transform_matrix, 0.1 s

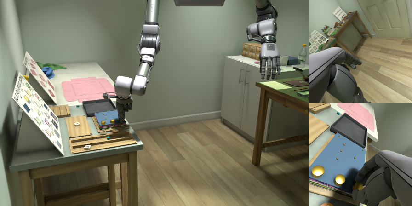R 334 -336 45, 0 0 -100, -96 -30 0, 17, tips 15 30 124, 22 62 125, 5 62 125, -12 43 56, -28 41 51. L 217 314 266, 0 0 -100, -100 0 0, 96, tips 15 12 123, 26 -105 124, 5 -106 125, -16 -106 122, -40 -102 103. Base. Camera 1615 54 595, -93 -16 -33, -17 98 0
right matrix: 0.295 -0.955 -0.004 0.334 -0.955 -0.295 0.003 -0.336 -0.004 0.003 -1.000 0.045; gripper: 0.017; thumb: 0.015 0.030 0.124; index: 0.022 0.062 0.125; middle: 0.005 0.062 0.125; ring: -0.012 0.043 0.056; little: -0.028 0.041 0.051
left matrix: 0.000 -1.000 0.000 0.217 -1.000 0.000 0.000 0.314 0.000 0.000 -1.000 0.266; gripper: 0.096; thumb: 0.015 0.012 0.123; index: 0.026 -0.105 0.124; middle: 0.005 -0.106 0.125; ring: -0.016 -0.106 0.122; little: -0.040 -0.102 0.103
base: 0.000 0.000 0.000

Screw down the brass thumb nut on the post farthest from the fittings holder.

right matrix: 0.353 -0.936 -0.005 0.334 -0.936 -0.353 0.002 -0.336 -0.004 0.003 -1.000 0.046; gripper: 0.020; thumb: 0.015 0.028 0.124; index: 0.022 0.064 0.125; middle: 0.005 0.065 0.125
